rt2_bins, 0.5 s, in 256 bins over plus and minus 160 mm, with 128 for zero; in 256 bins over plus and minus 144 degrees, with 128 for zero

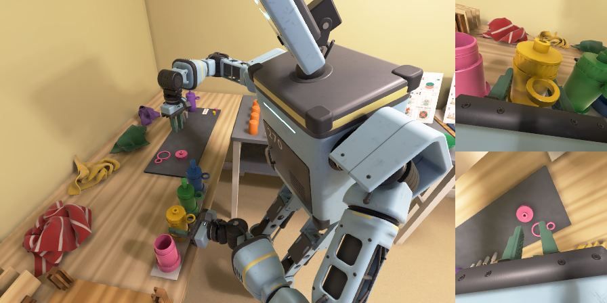R 378 -384 204, 0 0 -100, 73 68 0, 28. L 453 -10 71, 78 -60 -17, -61 -79 -1, 58. Base. Camera 445 464 718, -26 -75 -61, -95 32 1

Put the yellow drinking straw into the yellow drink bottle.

0 110 36 125 128 128 134 190 128 128 128 128 128 128 144 128 128 128
